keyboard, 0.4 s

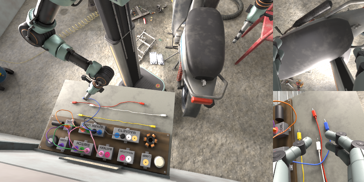R -352 735 309, -65 76 -6, 27 30 91, 24, tips 0 -21 145, 12 20 147, -12 20 146. L 501 623 590, 0 100 0, -65 0 -76, 126, tips 0 75 145, 12 -74 147, -12 -74 147. Base. Camera 844, -9 91 40, 100 10 0

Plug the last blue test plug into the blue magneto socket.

R> a41 f43 w3 i29 q16 j5 x1
